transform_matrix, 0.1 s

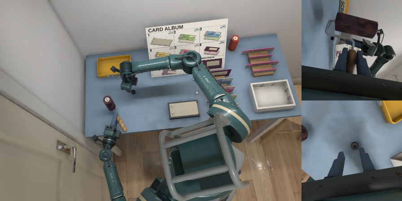R 567 -152 883, 7 3 -100, 41 -91 0, 36. L 510 17 895, 47 -88 -2, 1 -1 100, 21. Base. Camera 37 161 2119, 29 -24 -93, -76 -64 -7
right matrix: 0.912 0.406 0.067 0.567 0.405 -0.914 0.029 -0.152 0.073 0.001 -0.997 0.883; gripper: 0.036
left matrix: 0.882 0.015 0.472 0.510 0.472 -0.013 -0.882 0.017 -0.007 1.000 -0.018 0.895; gripper: 0.021
base: 0.000 0.000 0.000

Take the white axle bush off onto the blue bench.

right matrix: 0.907 0.406 0.110 0.569 0.402 -0.914 0.056 -0.134 0.123 -0.006 -0.992 0.928
left matrix: 0.882 0.011 0.472 0.510 0.472 -0.011 -0.881 0.016 -0.004 1.000 -0.015 0.895; gripper: 0.000
